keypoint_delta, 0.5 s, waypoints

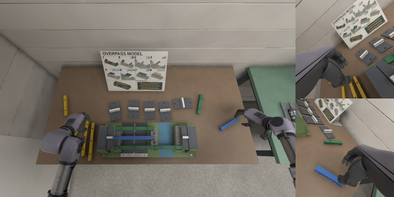R 556 802 173, 0 100 -1, -47 1 88, 38, tips 15 20 124, 23 73 125, 5 74 126, -11 40 66, -27 38 59. L -331 727 134, 0 100 -1, 0 -1 -100, 32, tips 15 -23 124, 23 -70 125, 5 -70 125, -11 -40 66, -27 -37 59. Base. Head 0 69. Camera 935, 0 93 36, 100 0 0

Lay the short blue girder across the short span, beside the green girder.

R498579501499501501499500501t500501500i500499500m500498499r500500500l500500499 L500500500500500495500500504t500501500i500500500r500500500l500499500 B500500500 E499500
